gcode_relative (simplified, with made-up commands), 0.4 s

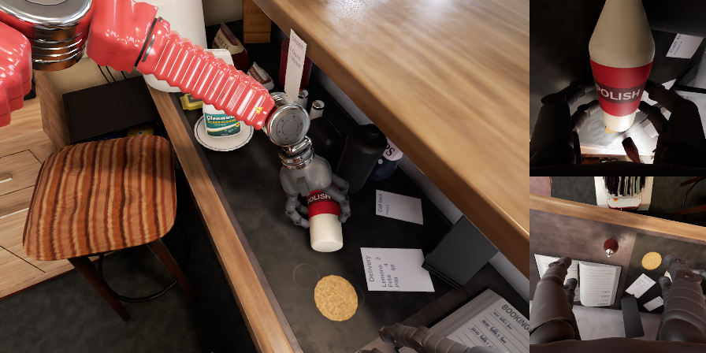R 441 -59 235, 0 0 -100, -1 100 0, 126, tips 18 -74 147, 18 74 147, -18 74 147, -18 -74 147. L 608 219 41, 19 -44 -87, 68 -58 44, 62, tips 19 41 147, 18 -36 147, -18 -34 147, -18 39 147. Camera 312 65 584, 38 44 -81, 79 -61 4

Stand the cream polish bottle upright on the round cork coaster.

T2 G91 G1 X-6.7 Y3.3 Z10.9 A0.2 B-0.9 C-0.8 S42.0
T2 M100 (thumb) 0.0 -25.0 -8.9
T2 M100 (index) 0.0 31.9 -17.8
T2 M100 (middle) 0.0 31.4 -17.5
T2 M100 (ring) 0.0 -32.0 -17.5
